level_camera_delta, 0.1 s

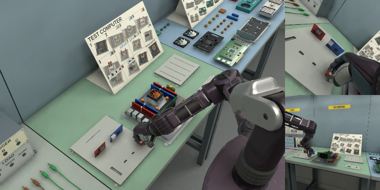R -2 1020 722, 0 100 0, -80 0 60, 10, tips 13 27 104, 19 50 106, 5 50 105, -8 34 53, -17 33 47. Base. Camera 1043, 0 72 70, 100 0 0

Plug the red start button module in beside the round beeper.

R503473503500500500490t502519493i499489496m500491496r500500499l500500499 B500500500
